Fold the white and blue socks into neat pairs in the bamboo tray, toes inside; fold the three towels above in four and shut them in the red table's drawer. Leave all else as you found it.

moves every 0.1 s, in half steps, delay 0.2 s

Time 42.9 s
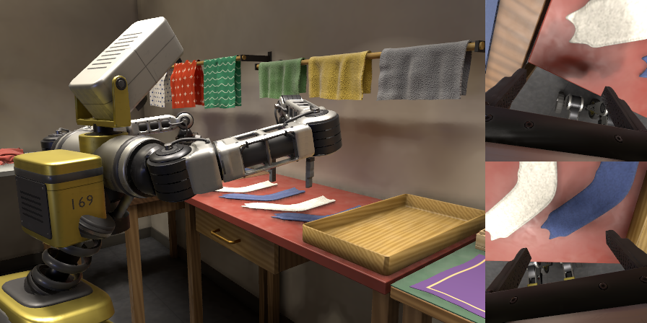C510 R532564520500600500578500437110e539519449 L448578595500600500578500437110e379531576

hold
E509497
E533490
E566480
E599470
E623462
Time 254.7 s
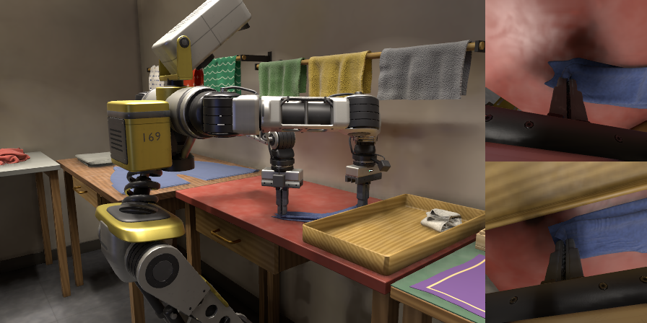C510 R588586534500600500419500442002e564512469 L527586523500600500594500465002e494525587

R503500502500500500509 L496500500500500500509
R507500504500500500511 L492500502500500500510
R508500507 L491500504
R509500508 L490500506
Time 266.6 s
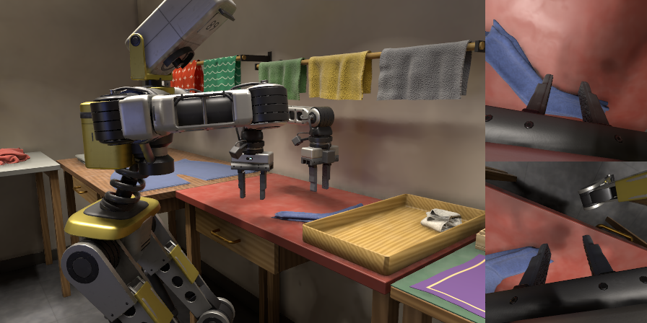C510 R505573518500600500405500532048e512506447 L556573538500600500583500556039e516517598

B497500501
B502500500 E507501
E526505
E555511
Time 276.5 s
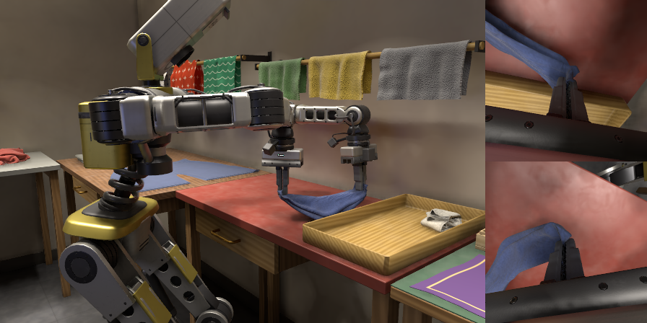C510 R527572523500600500405500531003e511507454 L586572531506599491581500559003e524517580

R492458492500494500500 L490456498492496494500
R494458490 L492458498492496494500
R495460488500494502500 L494462496492496496500
R507474472500492500500 L505474486494492496500
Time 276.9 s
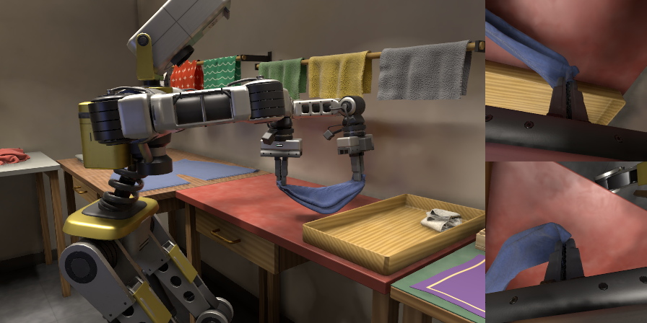C510 R526563521500600500404500527003e510502451 L584563531511598486579500562003e523514585

R522492457500490500500 L515490475494490496500
R531500449500490502500 L522500467494490494500
R531500449500490502500 L524500467496490494500
R529498447500488500500 L524500469496490494500
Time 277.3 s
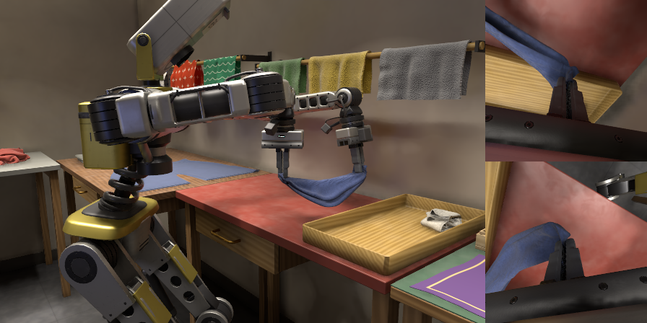C510 R529558515500600500402500522003e510500444 L586558527515597482575500566003e523513583

R529498447500488500500 L522498467494490494500
R529500447500490500500 L522500467494488494500
R531500449500490500500 L522500469496488494500
R531500449498488500500 L522500467496490494500
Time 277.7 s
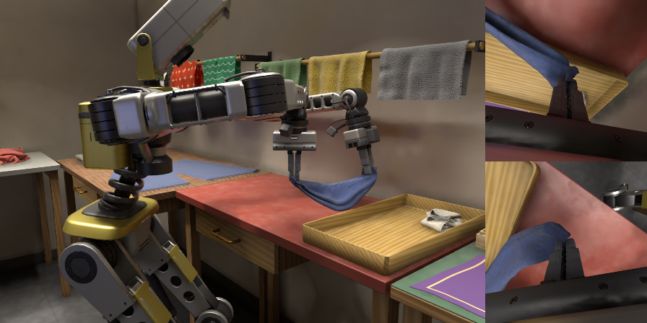C510 R535558504499600500401499514003e510501435 L590558520521596480570499571003e525513578

R529498447498488500500 L524498469494490494500
R529498447500488500500 L524498469494490494500
R529498449500490500500 L522498467494490494500
R531500449500490500500 L522498467496488494500
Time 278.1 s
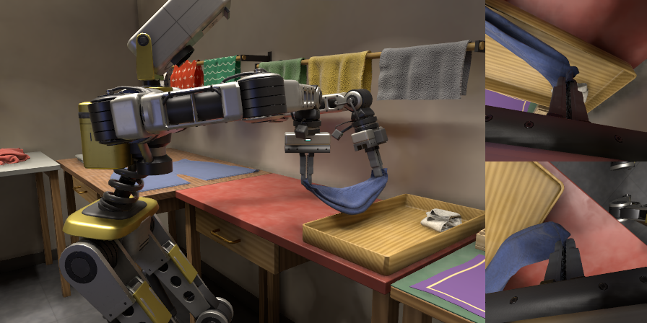C510 R541557492500600500400500506003e508501428 L595558514526594479564499577003e527513572

R531500449500488500500 L522498469496488494500
R529498449500488500500 L522498467494490494500
R529498449500490500500 L524498469494490494500
R529498447500490500500 L524498469494490494500
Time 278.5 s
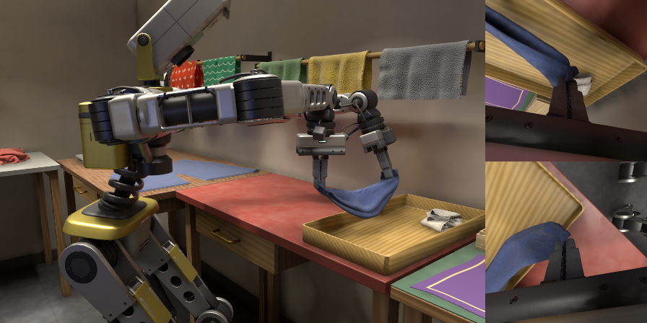C510 R548557481500600500400500497003e506502422 L600557506532592478558499581003e528513565

R529500449500488500500 L521500471496490494500
R526504457500490500500 L517504479496490496500
R526512467498492500500 L515510487498490496500
R525514471498492498500 L514516491498490498500
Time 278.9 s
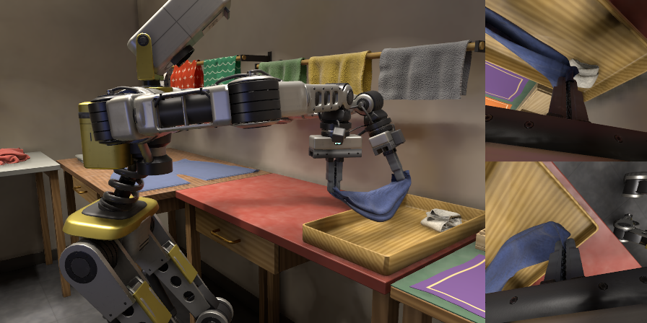C510 R554557471500600500401500490003e505503417 L604557500537590477552500585003e529513558

R523516473500490498500 L513516489498492498500
R523516471500490500500 L512514491500492498500
R523516473500492500500 L512514491500492498500
R523514473500492500500 L512514491500490498500
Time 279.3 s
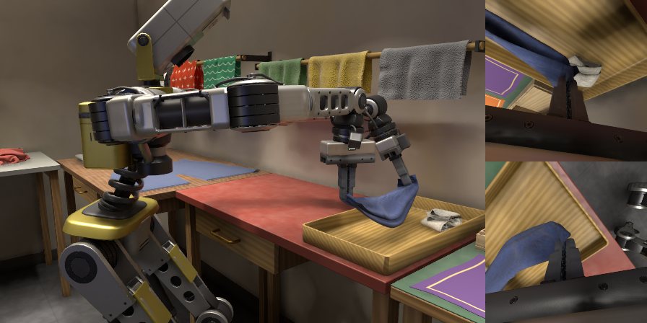C510 R559560464500600500401500483003e505505417 L607560498540589479547500589003e529515553

R521514475500492500500 L512516491498492498500
R515518485 L508518492498496498500
R506522494 L504522498500498498500
R502522498 L502522498
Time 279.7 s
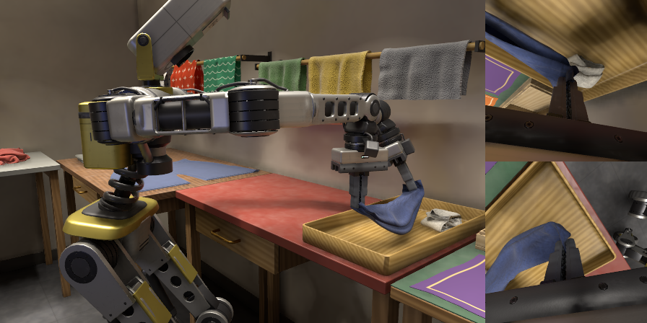C510 R563563459500600500402500478003e505506417 L610563496542589481542500591003e528515549

R500522498 L500522498
R500524498 L500522498
R500524500 L500524500
R498524502 L498524502
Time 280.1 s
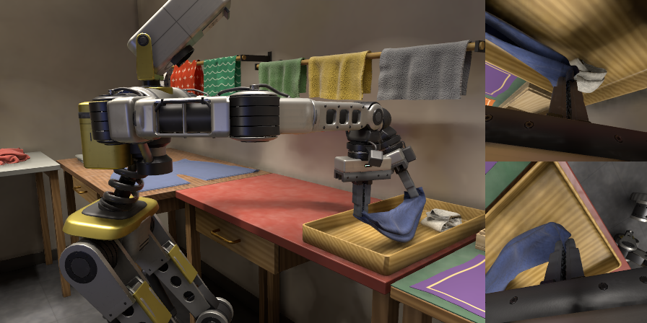C510 R564568458500600500402500478003e505509417 L610568495543588481541500591003e528518548

R496524508 L496526508
R494524510 L494524510
R492524510 L494524508
R492524508 L494526510
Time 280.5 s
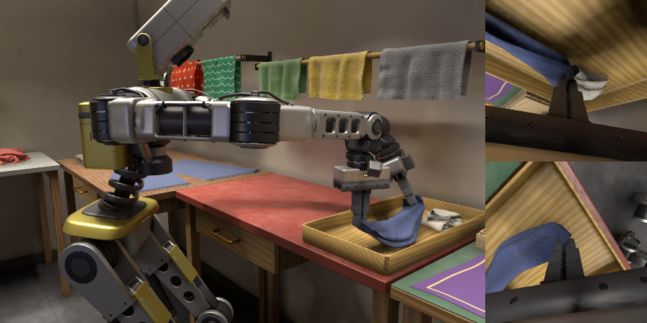C510 R564574459500600500402500478003e505512418 L610574496543588481541500591003e528521550

R494524508 L494524510
R494522510 L492520510
R492520510 L492516510
R492518510 L491516512
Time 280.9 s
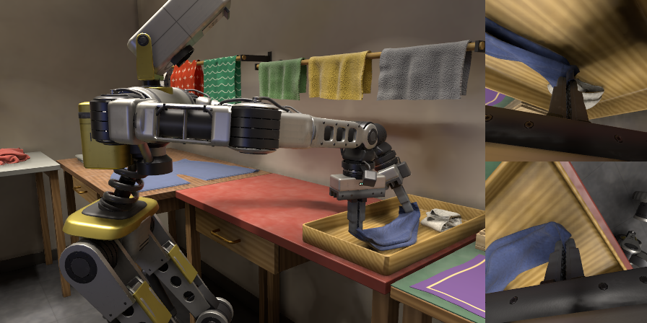C510 R562579461500600500402500478003e505514418 L608579498543588481541500591003e528524553

R491518512 L491514512
R489518511 L491514512
R492516510 L492514510
R496510506 L494510506
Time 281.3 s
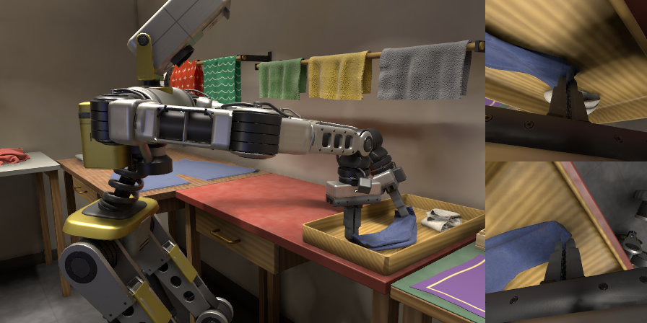C510 R561582463500600500402500478003e505516418 L607582500543588481541500591003e527525556

L498504502500500502500
hold
hold
hold
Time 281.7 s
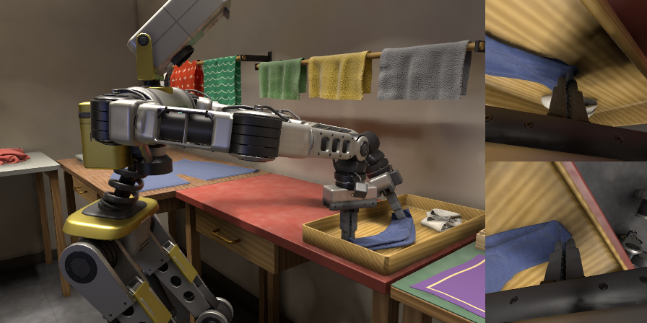C510 R559585464500600500402500478003e505517418 L605584502543588481541500591003e527526558

hold
R506484500500496498500
R512468499502494494500
R514460499502494492500
R516464499502496492500
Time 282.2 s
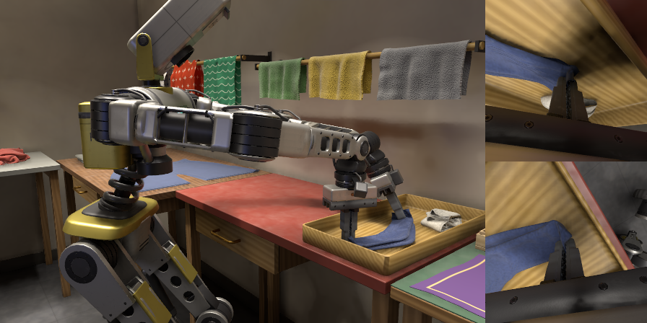C510 R560582465501600500403501476003e505515418 L605584502542588481541500591003e527526558

R524468503502494490500
R532474506503492486500
R534476508505490484500
R534478510505490484500
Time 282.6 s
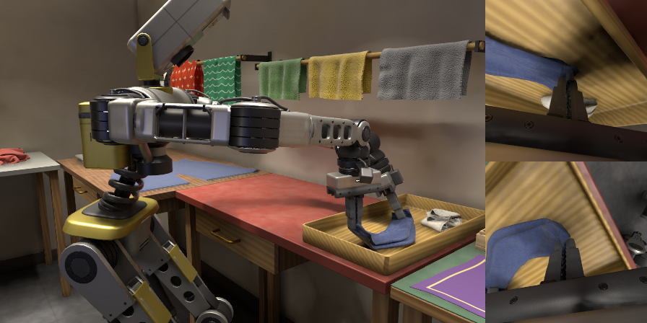C510 R564576464507600502404507474003e505513417 L605583502542588481541500591003e527526558

R537486512505490484500
R539496514507488484500
R539502514507488484500
R539504516507488484500
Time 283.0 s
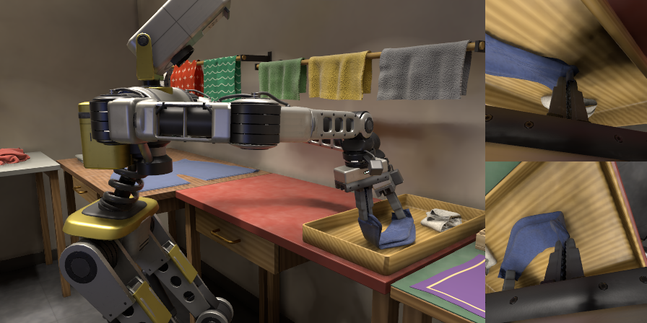C510 R572571467519598507408520466003e506512419 L605583502542588481541500591003e527526558

R537514516505490484500
R533522514505492486500
R529526513505492488500
R529528515506492490500
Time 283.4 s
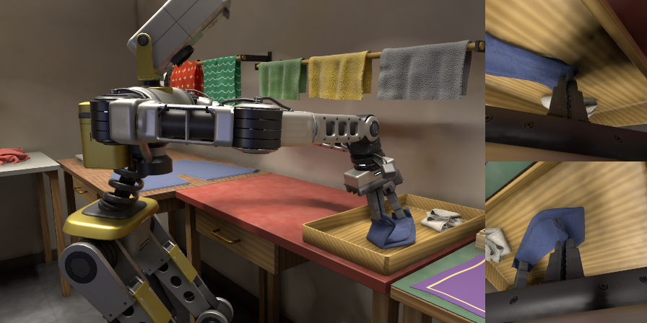C510 R580573470527595512413530461003e506514420 L605583502542588481541500591003e527526558

R525532513504492490500
R521534511504492490500
R512522507
R504508502
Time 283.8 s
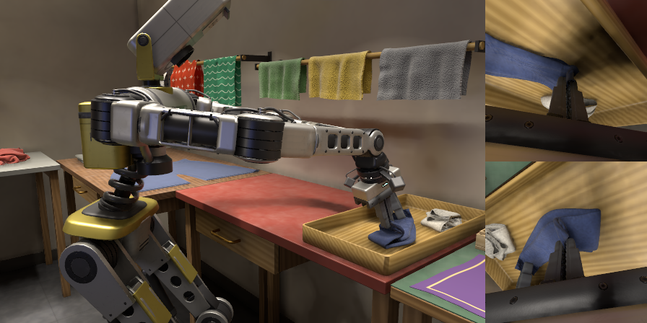C510 R586580473534592518419539456003e507520425 L605584502542588481541500591003e527526558

hold
R500500500
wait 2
R500504502
R498506504500500500510
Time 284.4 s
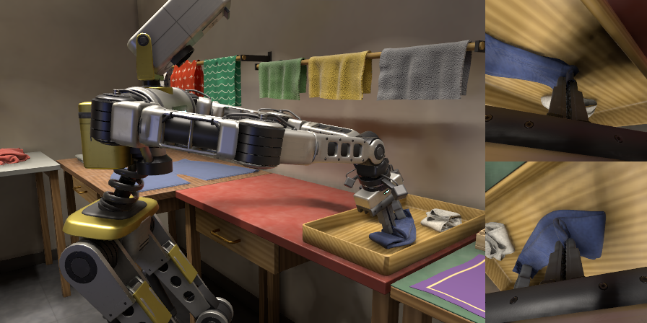C510 R587582474535591519420540456003e507521425 L605583502542588481541500591003e527526558

R502506504500500500508
R506502504500500500508
R508500504
R508500506
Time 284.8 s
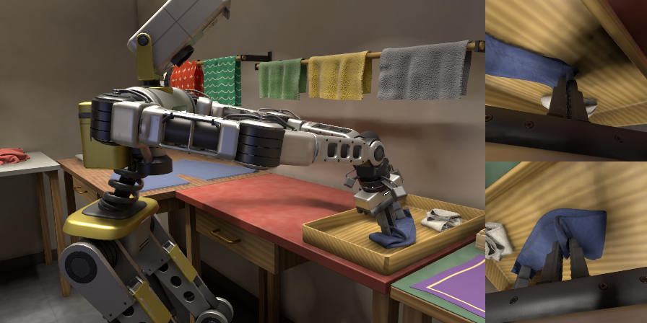C510 R588583474535592519420540456011e507521426 L605583502542588481541500591003e527526558

R512500507
R514498509
R515498511
R514494509
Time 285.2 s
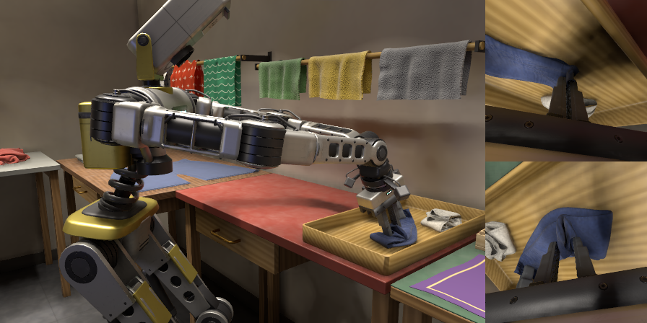C510 R590582476535592519420540456022e508522430 L605584502542588481541500591003e527526558

R504480500
R492464494500500498503
R485456489
R483458485500500502500
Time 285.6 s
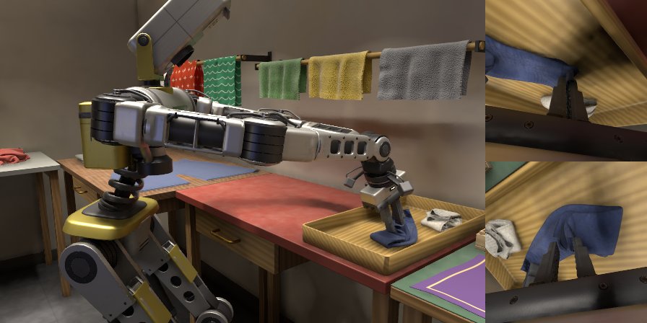C510 R591580476535591519420540456023e509521432 L605584502542588481541500591003e527526558

R478466461498500506500
R473474435496502510500
R470478420495504512500
R470480420493504512503
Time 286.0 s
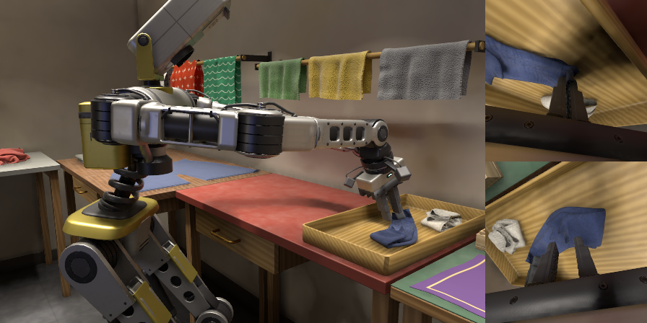C510 R587572470534592518419538456025e508516424 L605584502542588481541500591003e527526558

R470480420493504512500
R470480418493504514500
R470480418495504514500
R472480421495504512500e478478463 Le500498500
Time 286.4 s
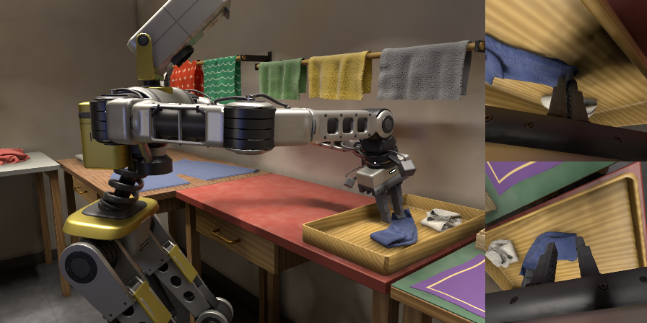C510 R580566451525596512414528457028e502512410 L605583502542588481541500591003e527526558

R472478421493504512500
R472480427493502512503
R482488453496502508500
hold
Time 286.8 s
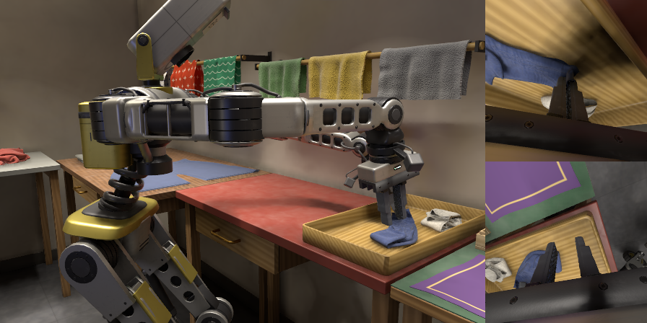C510 R574562436518598508411520458029e498508404 L605583502542588481541500591003e527526558

R500500498
R500500500
hold
hold
L498484496500502500500
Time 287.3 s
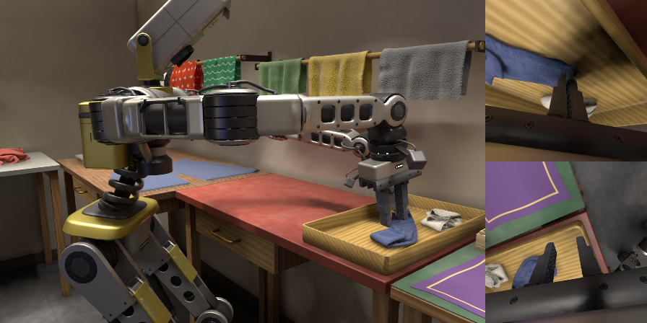C510 R573561432516598507411517459031e497507402 L605583502542588481541500591003e527526558

L494466490500504500500
L495458488500506500500
L495460486500508500500
L491464482500510500500
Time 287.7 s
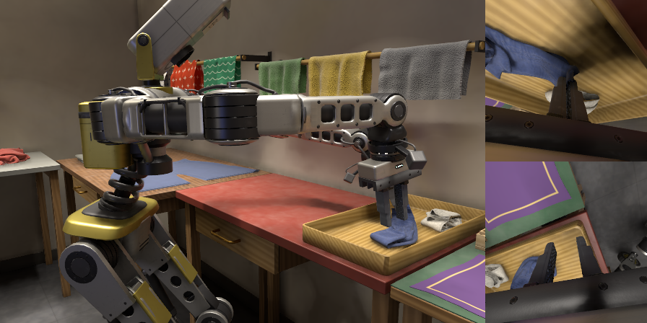C510 R573561432516598507411517459031e497507402 L605578500542588480544500590003e528523559

L485464473500512500500
L483464469500514500500
L482466467500514500500
L478476465500514502500
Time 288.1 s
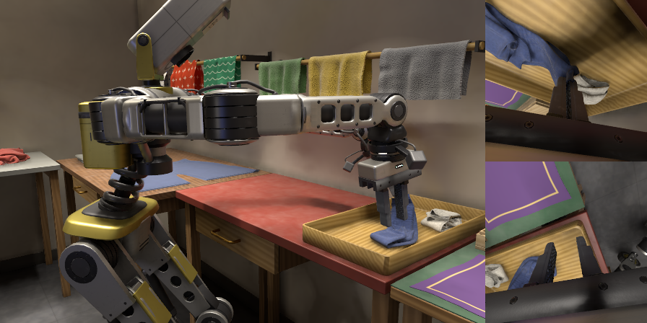C510 R573561432516598507411517459031e497507402 L602570495540588476552500586003e528520558

L474484461500516502500
L472490459502518502500
L472492461502516502500
L470502460502516502500
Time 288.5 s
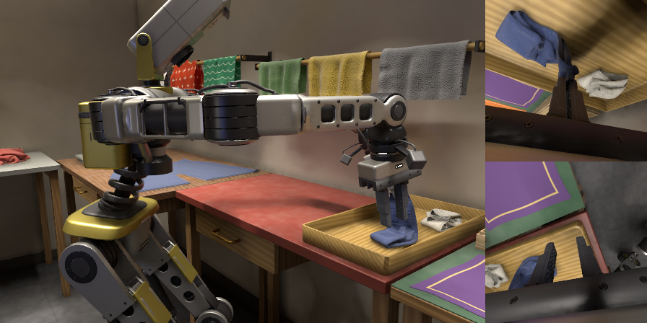C510 R573561432516598507411517459031e497507402 L597566487536589472561500579003e528518556

L468514462502516502500
L468522462502514504500
L468522462504514504500
L470528468504514502500
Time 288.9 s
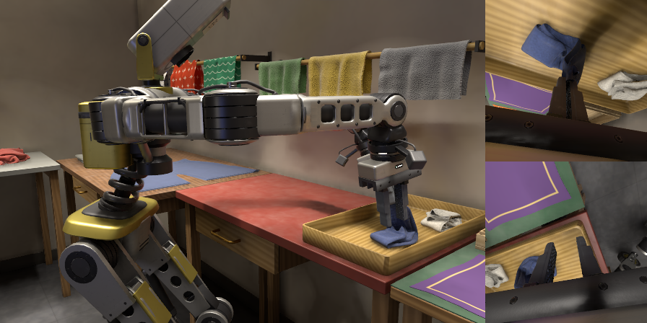C510 R573561432516598507411517459031e497507402 L590568478531590470569500572003e528519552

L471534475502512502500
L475536477500512502500
L477534477500512502500
L485522485
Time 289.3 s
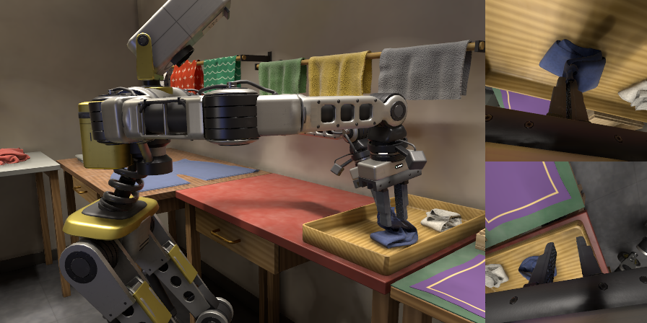C510 R573561432516598507411517459031e497507402 L585574473527591469575500566003e528521549

L494508496
hold
hold
hold
L500510500
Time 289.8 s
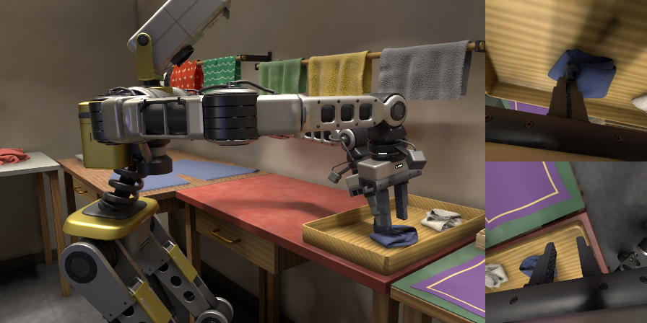C510 R573561432516598507411517459031e497507402 L582577470525591468578500563003e527523547

L500520500502500500510
L498516496502500500508
L494506494500500500515
L492500494
L492502496
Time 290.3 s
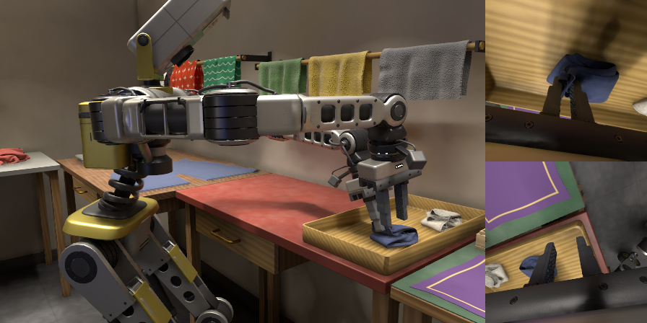C510 R573561432516598507411517459031e497507402 L582580470525592469578500563011e527525546

L490502494
L486502491
L487502489
L487502489
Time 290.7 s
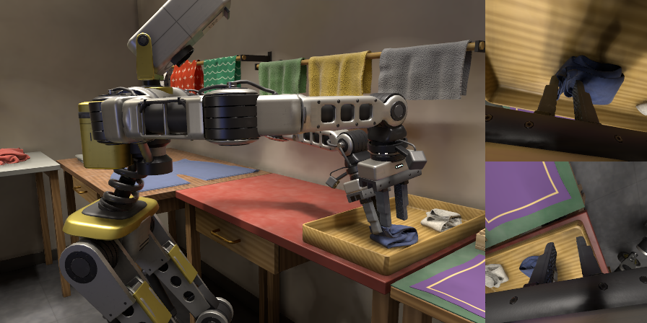C510 R573561432516598507411517459031e497507402 L580581469525591469578500563022e527525546

L485502489
L486498491500500500503
L492480498
L498460504
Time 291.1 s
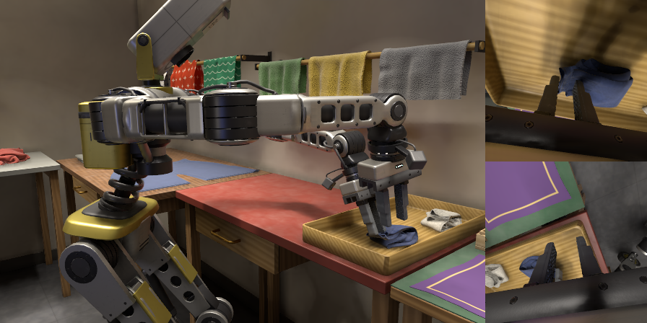C510 R573561432516598507411517459031e497507402 L577581466525591468578500563023e527525546

L502448506
L502450510500500500503
L506454532504500504500
L511462557510500506500
